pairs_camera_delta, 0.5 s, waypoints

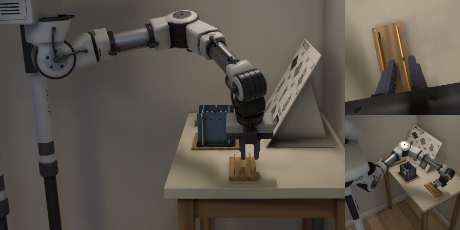R 195 98 1454, 9 74 67, 99 -2 -12, 22. Base. Camera 495, -5 -97 -24

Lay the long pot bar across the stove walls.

position x=+3 y=+16 z=+13 | base forward=+0 left=+0 turn_left=+0.0
